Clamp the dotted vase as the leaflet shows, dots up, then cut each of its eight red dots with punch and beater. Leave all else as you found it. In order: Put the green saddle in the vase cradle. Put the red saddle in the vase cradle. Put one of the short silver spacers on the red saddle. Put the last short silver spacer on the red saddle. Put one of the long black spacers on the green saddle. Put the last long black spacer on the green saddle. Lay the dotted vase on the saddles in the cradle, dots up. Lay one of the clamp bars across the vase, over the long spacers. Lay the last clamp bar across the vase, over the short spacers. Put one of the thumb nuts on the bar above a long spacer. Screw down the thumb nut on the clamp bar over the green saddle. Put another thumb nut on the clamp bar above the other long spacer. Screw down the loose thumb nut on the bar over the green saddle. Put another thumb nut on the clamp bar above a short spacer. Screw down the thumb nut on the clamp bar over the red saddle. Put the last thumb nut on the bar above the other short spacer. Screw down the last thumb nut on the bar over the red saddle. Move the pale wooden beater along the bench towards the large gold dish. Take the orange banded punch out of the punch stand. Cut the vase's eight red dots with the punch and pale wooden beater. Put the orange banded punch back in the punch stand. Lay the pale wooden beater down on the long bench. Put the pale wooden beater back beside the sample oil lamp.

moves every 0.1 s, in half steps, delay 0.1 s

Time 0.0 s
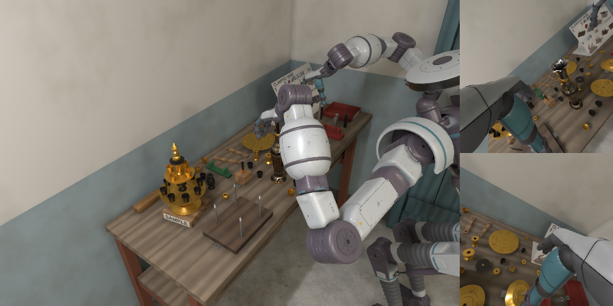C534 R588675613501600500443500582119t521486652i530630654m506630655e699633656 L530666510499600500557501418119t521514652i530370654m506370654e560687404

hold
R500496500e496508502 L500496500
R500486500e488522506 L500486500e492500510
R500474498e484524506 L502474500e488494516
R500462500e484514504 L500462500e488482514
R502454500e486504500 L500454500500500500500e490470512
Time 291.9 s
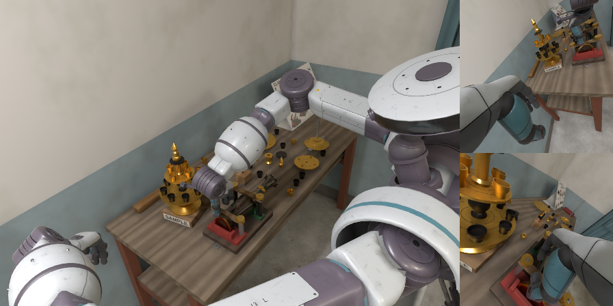C534 R478720479499600501539500592018t525531633i525585635m509554593e551620515 L390697400500600500501500400043t521474653i530411655m505410655e460618293

R429502528i500501500
R462504505e480504480
R512506480t504502499e494496494
R525500473t501500500
hold
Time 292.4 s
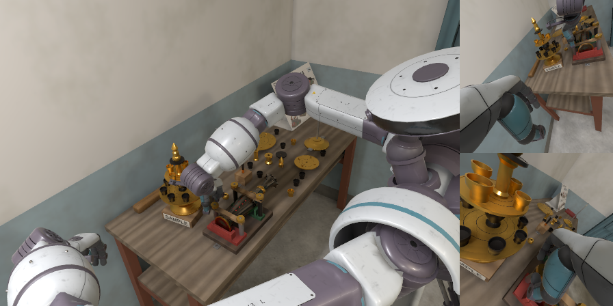C534 R469721483501600500540500592019t524531633i525586635m509554593e547622512 L389698400500600500501500400043t521474653i530411655m505410655e460619293

R504498496t499500500
hold
hold
hold
R500500500
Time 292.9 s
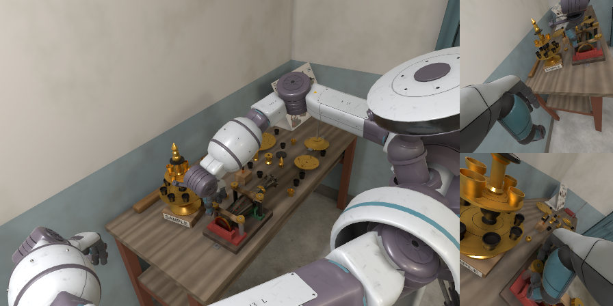C534 R472720480500600500540500592019t524531633i525586635m509554593e548621512 L390697400500600500501500400043t521474653i530411655m505410655e460619293

R498500500
hold
hold
hold
hold
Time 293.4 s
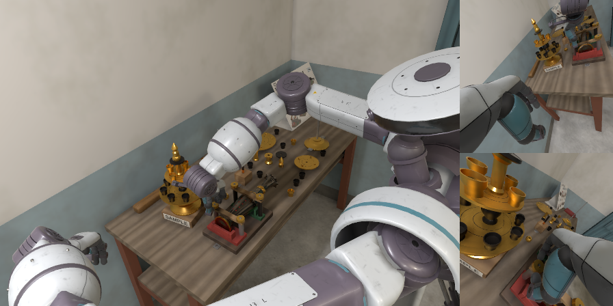C534 R471721480500600500540500592019t524531633i525586635m509554593e547621512 L390697400500600500501500400043t521474653i530411655m505410655e460618293

R472500501
R454498497
R488500478
R541500463e508492508
R572500478e527488527
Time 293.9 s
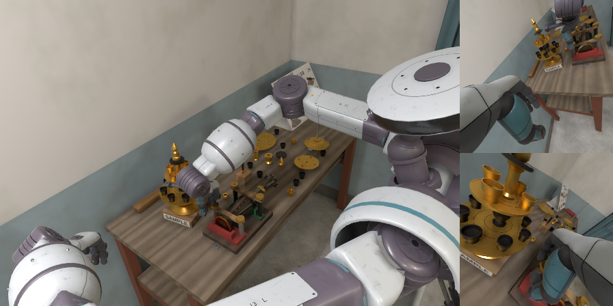C534 R467720479500600500540500592019t524531633i525587635m509554593e544623509 L389697400500600500501500400043t521474653i530411655m505410655e460618293

R572500496i500492498e535486533
R533498529i500493498
R485498548i500498500
R445506545i500501500
R425504528
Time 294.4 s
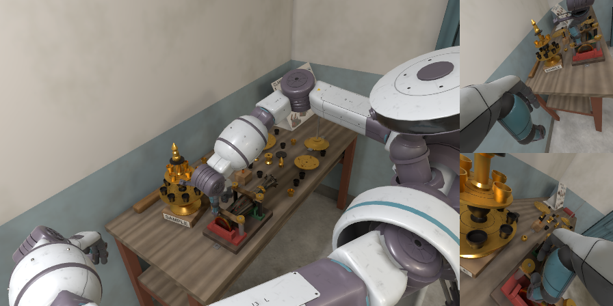C534 R477720482500600500539500592019t523530633i525584635m509554593e551621515 L390697400500600500501500400043t521474653i530411655m505410655e460618293

R436500503t506503499i500501500e465506465
R469500473e471504471
R517498452e492494490
R555498451t499500500e510492510
R571496476t499500500e527490527
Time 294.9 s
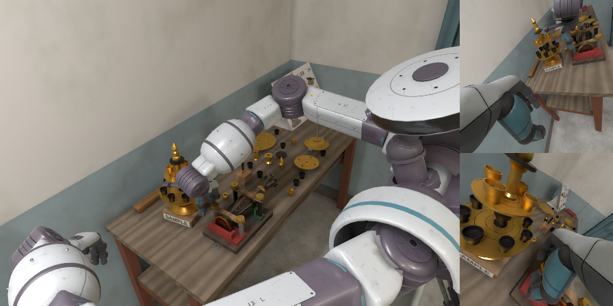C534 R467721479501600500540500592018t525531633i525586635m509554593e544623509 L389698401500600500501500400043t521474653i530411655m505410655e460619293

R568502497i500493498e533492533
R529500531i500495499
R485500550i500499500
R445502547
R425502528e469510471
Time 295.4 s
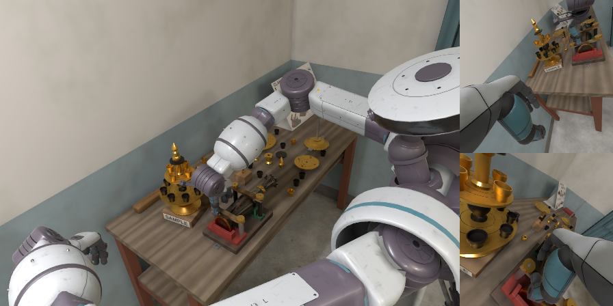C534 R477720482500600500539500592019t523530633i525585635m509554593e551621515 L390697400500600500501500400043t521474653i530411655m505410655e460619293

R434500503t507503499e463506463
R467502473t504503498e473502471
R517502454t501501499
R555498451
R571498476t499499500
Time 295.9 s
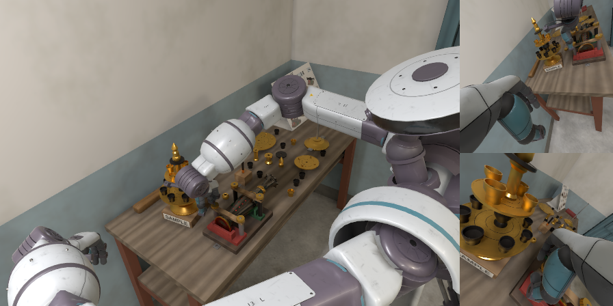C534 R466721479501600500540500592018t525531633i525585635m509554593e544622509 L389698401500600500501500400043t521474653i530411655m505410655e460618293

R568500497e533490533
R529498531i500495499e527488525
R485500548i500499500e512498512
R443500545e488506488
R427504528i500501500e469510471
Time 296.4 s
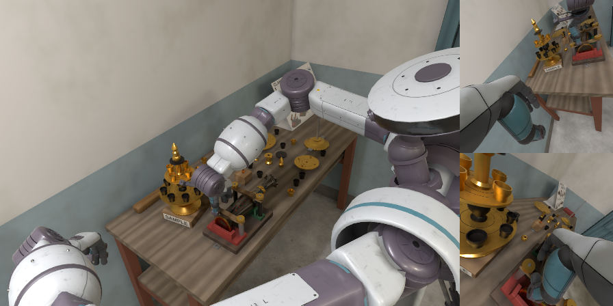C534 R476720482500600500539500592019t523530633i525585635m509554593e551620515 L390697400500600500501500400043t521474653i530411655m505410655e460619293

R436506505t506503499
R467506473
R515500452t501501500
R555496451e510492510
R573498476e529484527
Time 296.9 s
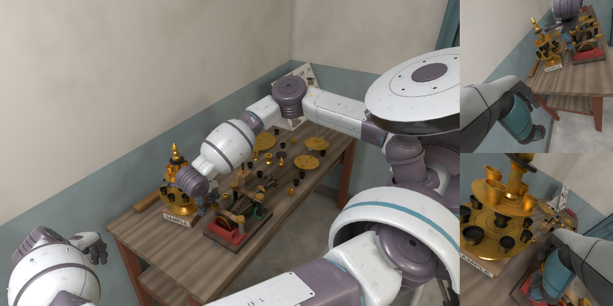C534 R466721479501600500540500592018t525531633i525586635m509554593e544623509 L389698401500600500501500400043t521474653i530411655m505410655e460619293

R572502496t499500500
R531500529i500495499
R485500550i500499500
R443502545
R425502526e469508471
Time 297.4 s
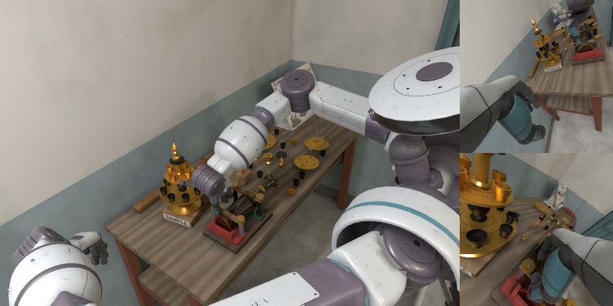C534 R477720482500600500539500592019t522530633i525585635m509554593e551621515 L390697400500600500501500400043t521474653i530411655m505410655e460618293

R430504504t511501500e463508463
R460506479t510502499e469504467
R513504454t503501500
R555498453t501500500
R575496476t499500500
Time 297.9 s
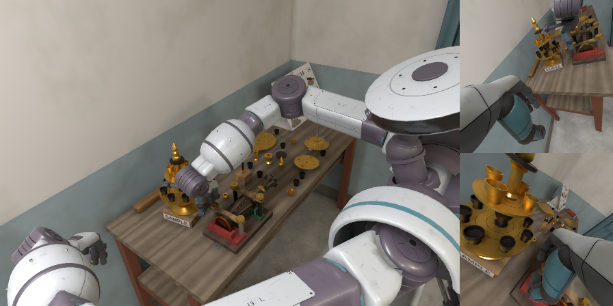C534 R466721479501600500540500592018t525531633i525585635m509554593e544622509 L389698401500600500501500400043t521474653i530411655m505410655e460618293

R574500494
R531498529i500495499e527490525
R483500550i500499499e510492510
R441502545e488502488
R425502528i500501500e469512471
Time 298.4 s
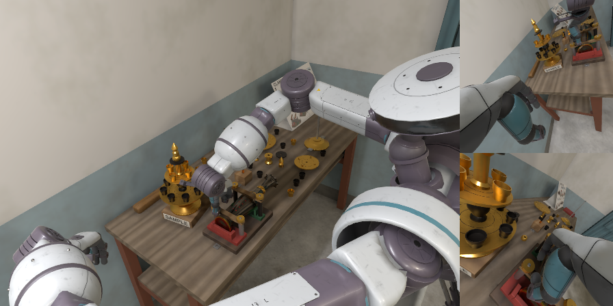C534 R478720480499600501539500592018t524531633i525585635m509554593e551620515 L390697400500600500501500400043t521474653i530411655m505410655e460618293

R430502506e463510463
R460508479t512502500
R511508454t503501500
R553498453t501500500
R575496476t499500500e527488527
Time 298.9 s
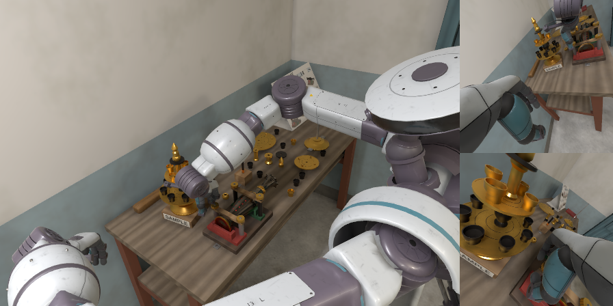C534 R466721479501600500540500592018t525531633i525586635m509554593e544623509 L389698401500600500501500400043t521474653i530411655m505410655e460618293

R572500492i499494499
R514498516i500494499
R461500527i500498500
R456504521i500500499
R480502508i500501500
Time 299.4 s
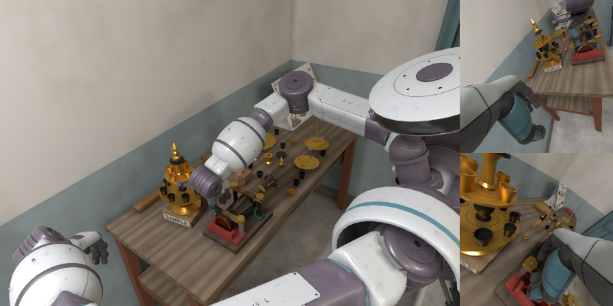C534 R474720479500600500539500592018t525531633i525585635m509554593e548622513 L390697400500600500501500400043t521474653i530411655m505410655e460619293

hold
hold
hold
hold
R498476500
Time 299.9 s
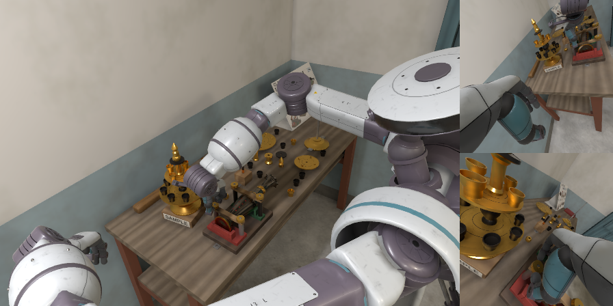C534 R472720481500600500540500592018t524531633i525585635m509554593e548622512 L390697400500600500501500400043t521474653i530411655m505410655e460619293

R494452494e502466496
R477448462500498500500e481468474
R458464429e455490449
R438484411498498498500e438508429
R424496416e434516419
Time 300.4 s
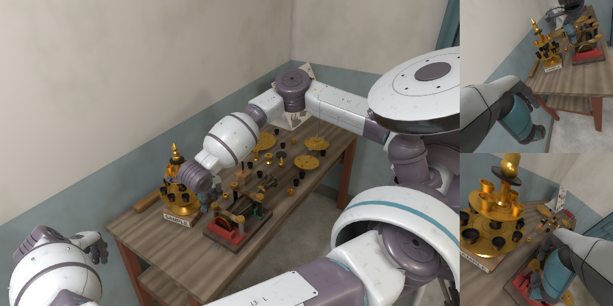C534 R467711473500600500539500592018t524531633i525585635m509554593e544617507 L390697401500600500501500400043t521474653i530411655m505410655e460619293

R424506424500500500500e440538423
R434510431502502502500e453568437
R453504447e467572455
R471504465e479560470
R486502484
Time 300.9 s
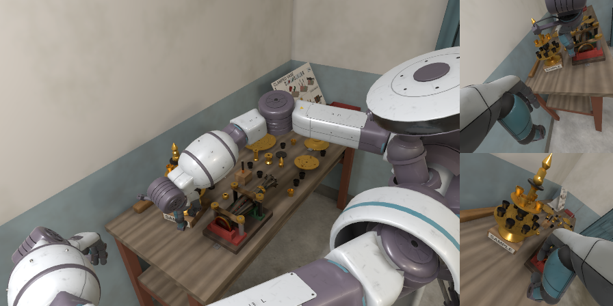C534 R450711454501600500539500592018t524531633i525585635m509554593e530629489 L389697400500600500501500400043t521474653i530411655m505410655e460618293

R496502494
hold
hold
hold
hold
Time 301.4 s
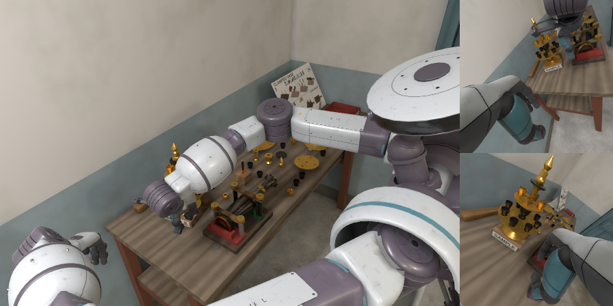C534 R448712452500600500539500592018t524531633i525585635m509554593e529633487 L390697400500600500501500400043t521474653i530411655m505410655e460618293

B501498502
B505492508
B510485518
R500500504 B515478527
B519473533
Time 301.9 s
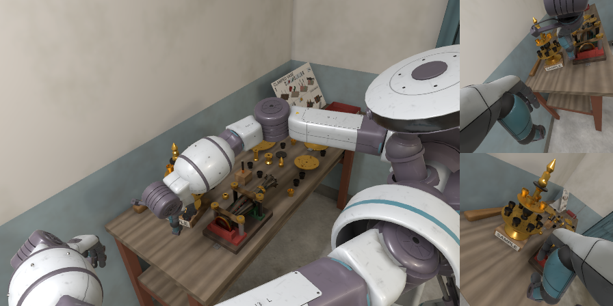C534 R446711450500600500536500593018t524531633i525585635m509554593e526633489 L389697397500600500504500400043t521474653i530411655m505410655e462618293

B521469537
B522468538
B521469537
B519472534
B515477528
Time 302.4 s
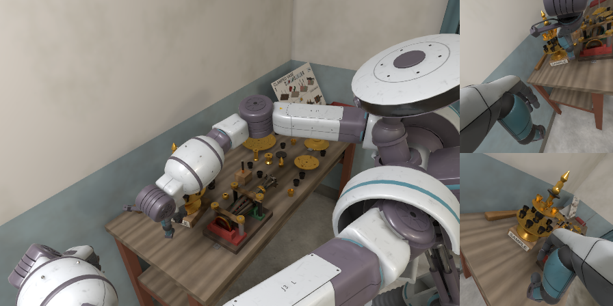C534 R439711448500600500525500597018t524531633i525585635m509554593e513633496 L390697388500600500516500401043t521474653i530411655m505410655e476619293

B510484520
B505492510
hold
hold
hold
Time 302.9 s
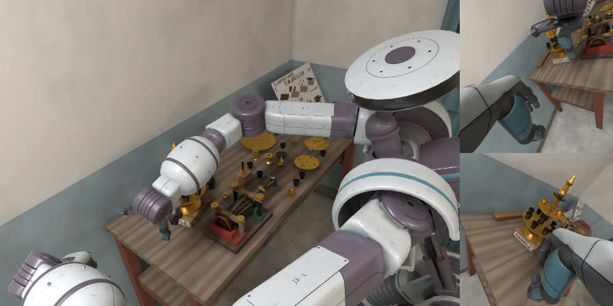C534 R436712446500600500518500598018t524531633i525585635m509554593e507633498 L390697383500600500523500403043t521474653i530411655m505410655e482619293

hold
hold
hold
Rt500496505i498506507
Rt500485516i497520517
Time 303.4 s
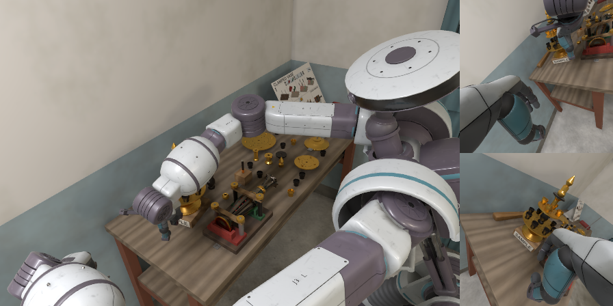C534 R436712446500600500519500598018t524531633i525586635m509554593e507633498 L390697383500600500523500403043t521474653i530411655m505410655e482619293

Rt501472520i497535518
Rt499465514i498535509
Rt498470504i500520502
Rt497482498i500508499
Rt498492498i500504499
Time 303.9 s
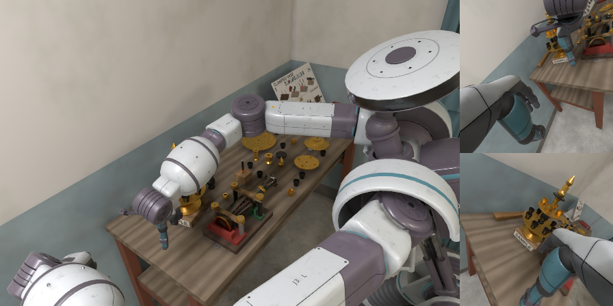C534 R436712446500600500519500598079t523491653i522627653m509554593e507633498 L390697383500600500523500403043t521474653i530411655m505410655e482619293

Ri500502499
R498496500t499505501i500498500
R488480508500498500500t500510501i500496501e504512510
R474460521498496502500t500513501i500495500e506506518
R459448541496492504500t500512500i500494499
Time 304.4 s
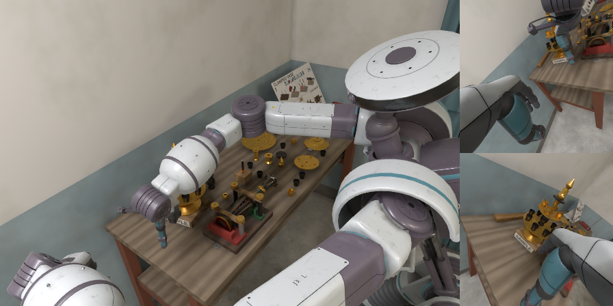C534 R434709447500600500518500598073t522494653i522621655m509554593e507633499 L390697383500600500523500403043t521474653i530411655m505410655e482619293

R447438557496486506500t499511500i499494499
R444436569496484508500t499511500i499495498e515450538
R446434575496484510500t500511500i500494499e521438544
R454432579494482512500t500512500i500492500e527446557
R460432583494480514500t500510500i500490500e531456565
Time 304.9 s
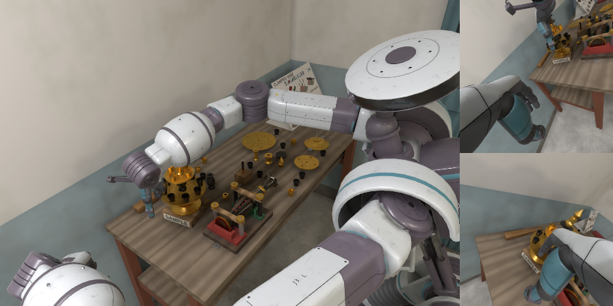C534 R420692463494600496505504600051t521511653i521610655m509554593e511624507 L390697383500600500523500403043t521474653i530411655m505410655e482618293

R466434587494478514500t500509500i500489500e540462573
R470436591494478514500t500502500i500489500e546468577
R478442597494476516500t500501500i500495500
R482448600494474518500t500501500i500496500e560498595
R488458606494472520500t500502500i500497500e566508599
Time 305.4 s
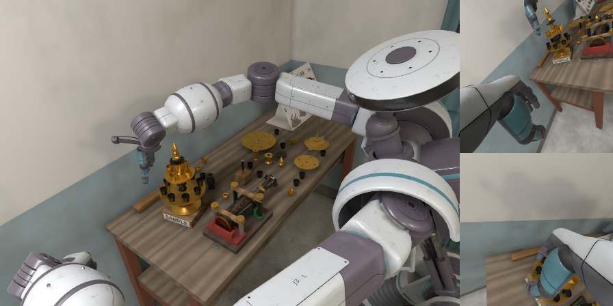C534 R412676486483598488483509598035t521519653i521597655m509554593e521615526 L390697383500600500523500403043t521474653i530411655m505410655e482618293

R492474610494470520500t500499500i500498500e578508600
R496492610494468522500t500501500
R502510608494468522500
R506540604494468522500e588548588
R504556598494468522500
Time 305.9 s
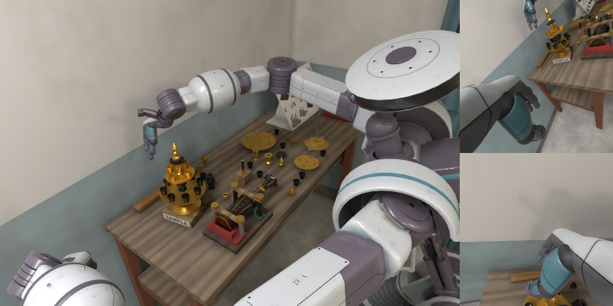C534 R410672514471593477455508589033t521521653i521595655m509554593e541619550 L391697383500600500523500403043t521474653i530411655m505410655e482619293

R504576586494470522500
R504592576494474520500e563570549
R503600566496478518500e551566535
R503604558496480516500e541566525
R501608548498480514500e530568515
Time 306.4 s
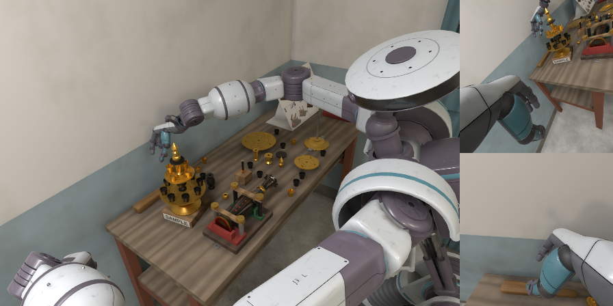C534 R410693534463587466433501575033t521521653i521595655m509554593e558634565 L390697383500600500523500403043t521474653i530411655m505410655e482618293

R499612540498482512500e518568506
R499608532496484512500e512562500
R498600522496486510500e506554496
R500578510e500542494
R500554502e500530494
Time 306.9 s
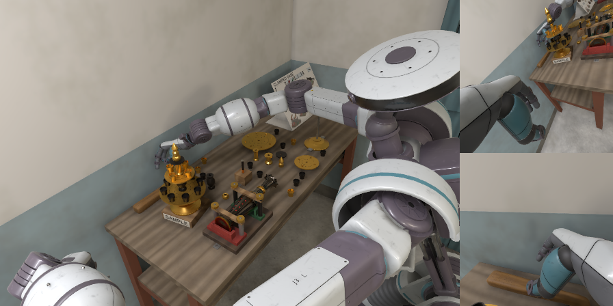C534 R410719543461582458423496563033t521521653i521595655m509554593e563649567 L390697383500600500523500403043t521474653i530411655m505410655e482618293

R500526500500500502500e500516496
hold
hold
hold
hold
hold
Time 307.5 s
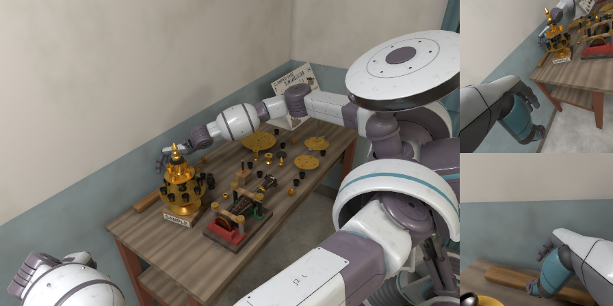C534 R410724543461582458423495563033t521521653i521595655m509554593e563653566 L390697383500600500523500403043t521474653i530411655m505410655e482619293

R500500498
R500498496
hold
hold
hold
R500526498
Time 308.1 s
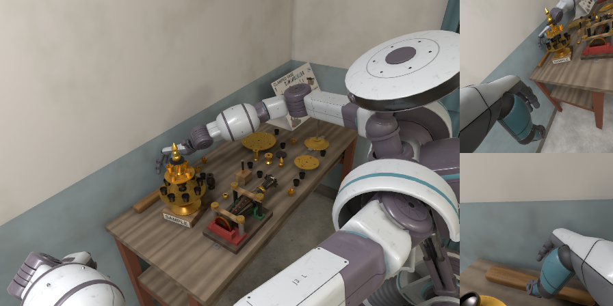C534 R410724542461582458423495563033t521521653i521595655m509554593e563653566 L390697383500600500523500403043t521474653i530411655m505410655e482619293

R498554494
R498570494500498500500e490536486
R498566496e490532486
R500554500e494528488
R502542500e496524490
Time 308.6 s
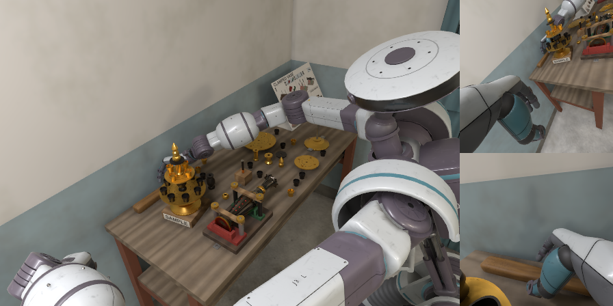C534 R409738541461582458422495562033t521521653i521595655m509554593e561660563 L390697383500600500523500403043t521474653i530411655m505410655e482619293

R502522500e498512494
hold
hold
hold
hold
R498502500
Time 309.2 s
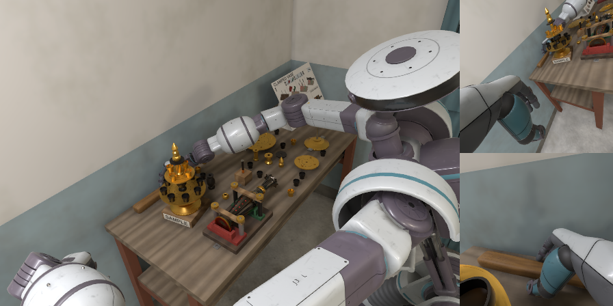C534 R410742541461582458422495562033t521521653i521595655m509554593e560663562 L390697383500600500523500403043t521474653i530411655m505410655e482618293

R498504500
R500506500
R500506500
R500506500
R500506500
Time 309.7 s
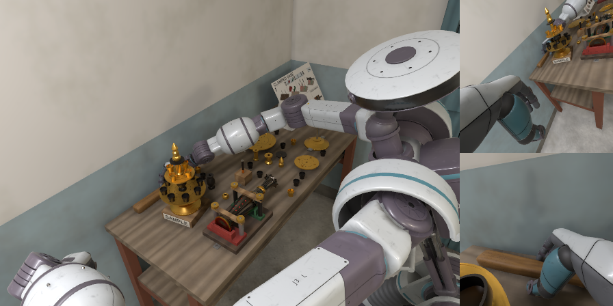C534 R409743541461582458422495562033t521521653i521595655m509554593e560664561 L390697383500600500523500403043t521474653i530411655m505410655e482618293

R500500500
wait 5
Ri500499500
Rt500504500i501496500
Rt500505500i501495500
Ri501495500
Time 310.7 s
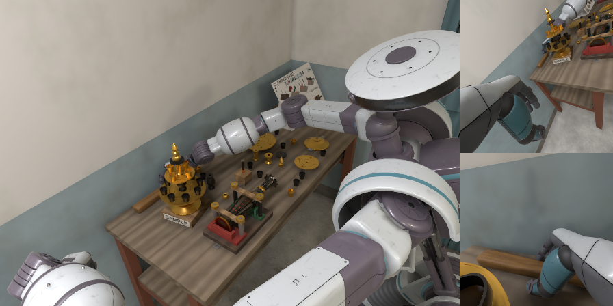C534 R409744541461582458422495563030t522523653i522593655m509554593e560664561 L390697383500600500523500403043t521474653i530411655m505410655e482618293

Rt499504500i500495500
Rt500504500i500495500
Rt500504500i500495500
Rt500504500i501495500
Rt500504500i500501500
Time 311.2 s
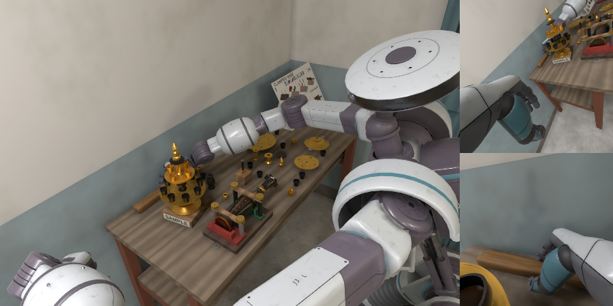C534 R409744541461582458422495563020t522529653i522586655m509554593e560664561 L390697383500600500523500403043t521474653i530411655m505410655e482618293

Rt500504500i500502500
Rt500505499i501493499
Rt501514496i502482496m500500497
Rt502522493i504474492m500499496
Rt502525492i504475492
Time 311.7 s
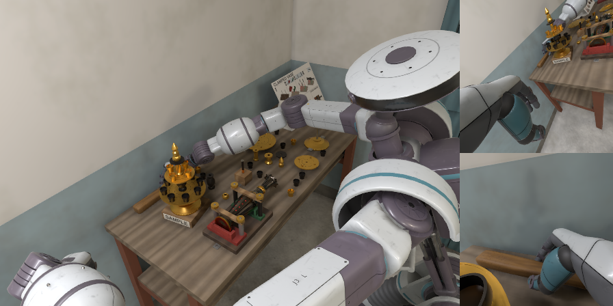C534 R409744541461582458422495563016t522532653i523584655m509554592e560664561 L390697383500600500523500403043t521474653i530411655m505410655e482618293

Rt502525493m500500496
Ri504476493m500500496
Rm500500496
Rm500500496
R500486498
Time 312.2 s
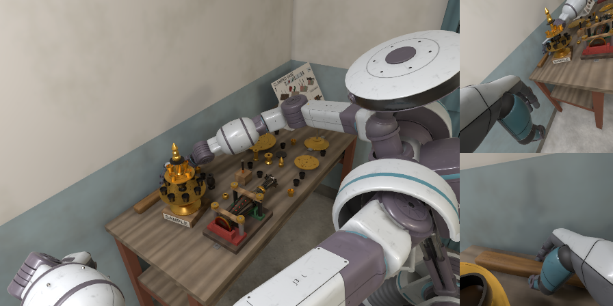C534 R409744541461582458422495563015t521533653i523583655m509553585e560664561 L390697383500600500523500403043t521474653i530411655m505410655e482618293

R500468498m500500496
R500456500
R502456502
R502470500t505525493m500501498
hold
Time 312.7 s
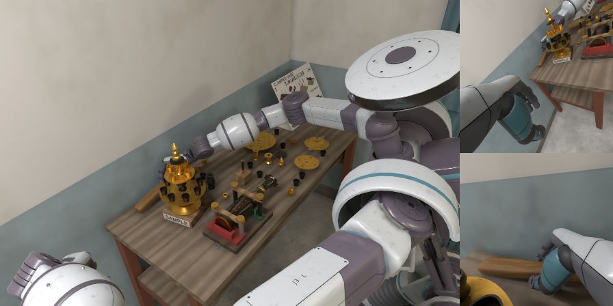C534 R409736541461582458422495563015t520533653i523583655m509553581e561661563 L390697383500600500523500403043t521474653i530411655m505410655e482618293

hold
Rm500502499
hold
R502496500
R502496502
hold
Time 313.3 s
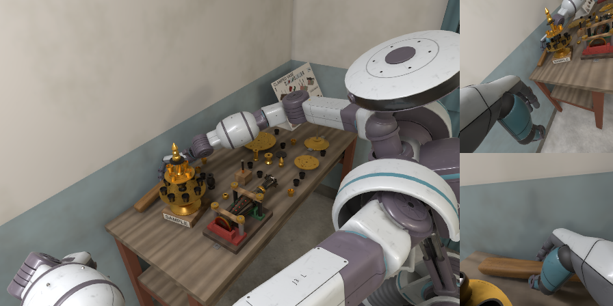C534 R409735541461582458422495562016t520533653i523583655m509556578e561660563 L390697383500600500523500403043t521474653i530411655m505410655e482618293

hold
hold
R504478502
R506456504t506525492e508474512
R506442506e510464514
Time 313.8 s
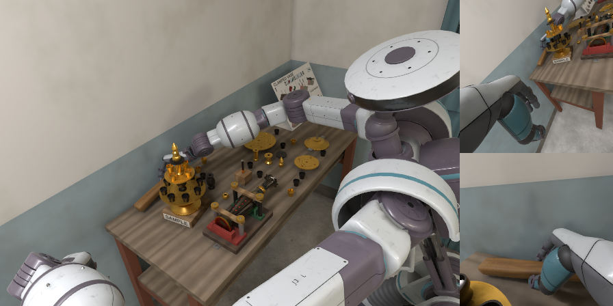C534 R410732542461582458422495563016t520533653i523583655m509556578e562659564 L390697383500600500523500403043t521474653i530411655m505410655e482619293

R506446506e510468514
R506452506e510474512
R504462506e508478510
R500472504
hold
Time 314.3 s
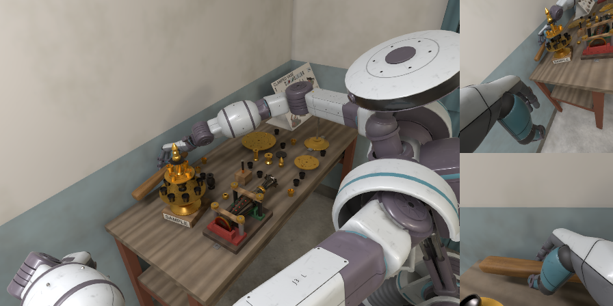C534 R411720543461582458422495563016t522533653i523583655m509556578e564651567 L390697383500600500523500403043t521474653i530411655m505410655e482618293

R500496498
hold
hold
hold
R520496514498498500500
R543494529498494500500
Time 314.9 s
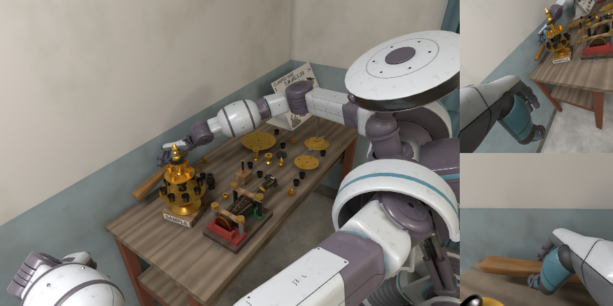C534 R411720543461582458422495562016t522533653i523583655m509556578e564651567 L390697383500600500523500403043t521474653i530411655m505410655e482619293

R565492549496494498500
R575492560496492496500e567472535
R582494570496492496500e569472532
R580494572496492496500
R578496574496490496500
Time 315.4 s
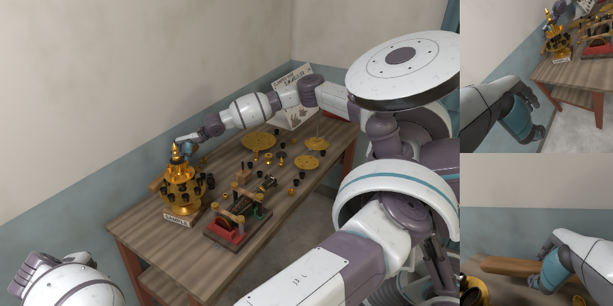C534 R427719555466582454418498558016t523533653i523583655m509556578e579646575 L391697383500600500523500403043t521474653i530411655m505410655e482619293

R578500578496490496500
R576500582496490498500
R574500582494488500500e562522513
R572504582494488500500
R572506582494486502500
